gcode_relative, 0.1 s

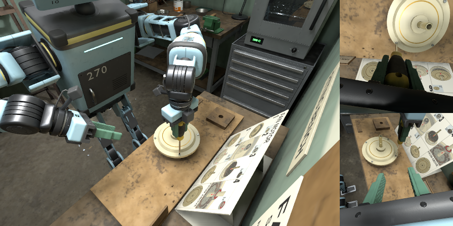R 447 -202 287, 34 70 -63, 93 -15 34, 46. L 543 -18 213, 1 0 -100, 11 99 0, 31. Base. Camera 807 -335 694, -50 51 -69, 73 69 -2

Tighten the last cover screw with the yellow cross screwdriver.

T2 G91 G1 X-0.3 Y0.0 Z3.1 A0.1 B-0.2 C6.4 S0.4
